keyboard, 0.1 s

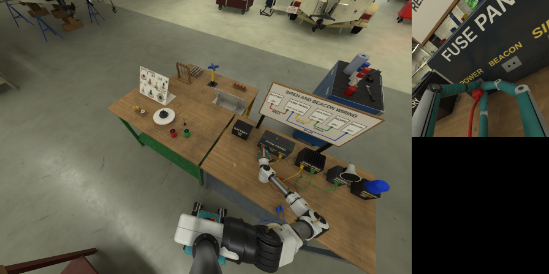R 502 1075 571, 27 25 93, 22 92 -31, 5, tips 0 -8 197, 5 4 197, -6 12 199. Base. Camera 1123, 0 84 54, 100 0 0

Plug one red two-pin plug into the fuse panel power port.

> w2 z34
